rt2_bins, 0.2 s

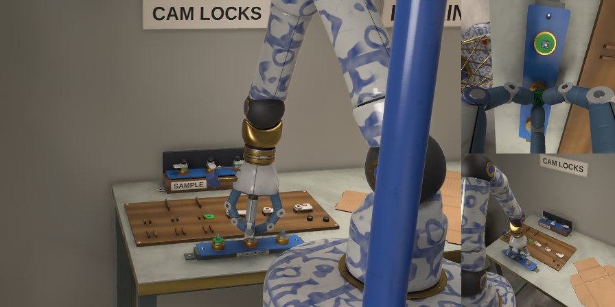R 413 2 31, -1 7 -100, 74 -67 -5, 14, tips 0 -15 132, 13 7 132, -13 7 133. Base. Camera -553 733 621, 77 -54 -33, -56 -83 3

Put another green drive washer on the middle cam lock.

0 128 128 124 129 127 130 255 128 128 128 128 128 128 128 128 128 128 128 128
